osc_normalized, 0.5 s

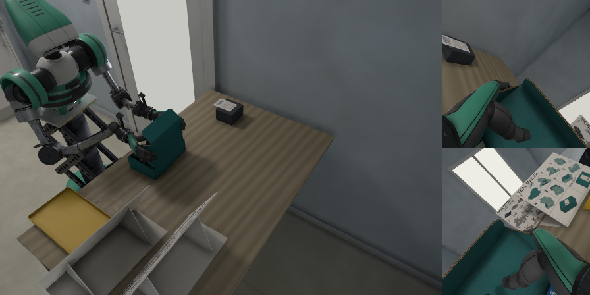R 647 -105 989, 89 43 -14, 43 -90 -2, 83, tips 15 -1 124, 21 100 124, 4 95 125, -13 97 121, -27 96 106. L 659 21 1004, 78 -61 -15, -61 -79 3, 83, tips 15 1 124, 21 -99 125, 4 -95 126, -12 -96 121, -28 -97 106. Base. Camera 1357 -885 1931, -32 65 -69, 90 43 -1

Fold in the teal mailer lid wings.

[0.023, -0.300, -0.001, -0.002, -0.001, 0.028, 0.28, 0.012, 0.196, -0.019, 0.000, -0.114, 0.000, 0.000, -0.066, -0.006, 0.000, -0.014, -0.001, -0.001, -0.007, 0.005, 0.080, 0.287, -0.010, 0.001, -0.002, -0.026, 0.33, 0.003, -0.216, -0.018, 0.000, 0.125, 0.000, 0.000, 0.084, -0.006, 0.000, 0.017, -0.001, 0.008, 0.031, 0.011, 0.000, 0.000, 0.000]
